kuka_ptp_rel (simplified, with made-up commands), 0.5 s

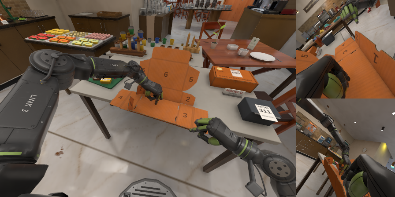R joints -24 41 14 140 100 -39 -45, 333 -145 891, 41 64 -65, 42 50 76, 0, tips 21 44 80, 18 47 124, 6 43 74, -10 40 66, -23 39 59. L joints 102 17 -126 67 -14 54 92, 519 8 835, -4 -14 -99, 19 97 -15, 0, tips 21 -44 81, 17 -48 125, 6 -44 74, -10 -40 66, -22 -38 60. Torso joints 312. Base. Head 6 45. Camera 102 7 1283, 70 7 -71, 10 -99 0

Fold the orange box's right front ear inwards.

R: PTP_REL {A1 -3.23, A2 -2.24, A3 -2.93, A4 -0.19, A5 -6.73, A6 2.78, A7 -1.19}
L: PTP_REL {A1 -1.90, A2 -0.32, A3 -0.05, A4 -0.13, A5 -0.36, A6 -1.41, A7 -0.94}
